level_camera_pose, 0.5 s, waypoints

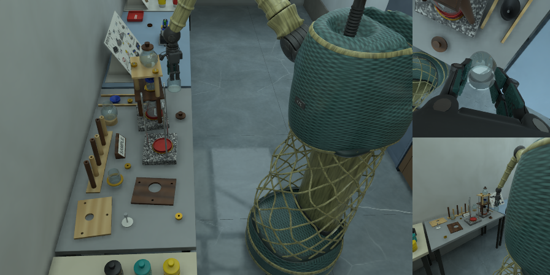R -153 1063 1607, -1 100 -1, -30 0 95, 49. Base. Camera 1972, 2 69 72, 100 -2 0
R462766652499600499470500595049 B500500500

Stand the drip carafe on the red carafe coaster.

R480752607499600500469500595037
